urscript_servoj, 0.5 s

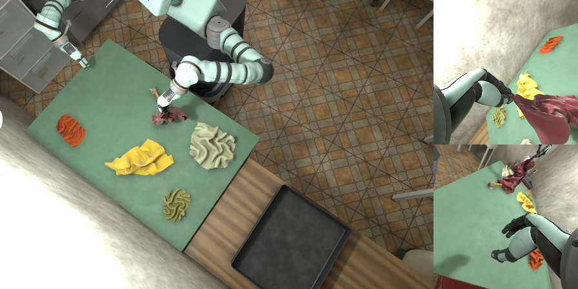R joints 90 75 -35 95 142 -99 -2, 595 -214 104, 0 0 -100, 23 97 0, 40, tips 13 13 105, 18 66 105, 3 66 105. L joints 134 99 -72 110 117 -83 57, 594 277 247, 21 -5 -98, -95 23 -21, 0, tips 10 -37 104, 18 -37 104, 4 -37 105. Torso joints 39. Base. Camera 797 667 1245, -20 -15 -97, -57 82 -1
servoj([1.5746, 1.3156, -0.6166, 1.6665, 2.4846, -1.7237, -0.0401]) # right
rq_move(127) # right
set_thumb([0.013, 0.013, 0.105]) # right
set_index([0.018, 0.066, 0.105]) # right
set_middle([0.003, 0.066, 0.105]) # right
servoj([2.3437, 1.7271, -1.2507, 1.9217, 2.0435, -1.4502, 0.9927]) # left
rq_move(255) # left
set_thumb([0.010, -0.037, 0.104]) # left
set_index([0.018, -0.037, 0.104]) # left
set_middle([0.004, -0.037, 0.105]) # left
set_torso([0.039])
set_base([0.000, 0.000, 0.0000])

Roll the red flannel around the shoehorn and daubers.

rq_move(128) # right
servoj([2.3510, 1.6343, -1.2359, 1.8509, 2.0064, -1.4336, 0.9936]) # left
set_thumb([0.018, -0.070, 0.084]) # left
set_index([0.014, -0.017, 0.091]) # left
set_middle([0.005, -0.027, 0.098]) # left
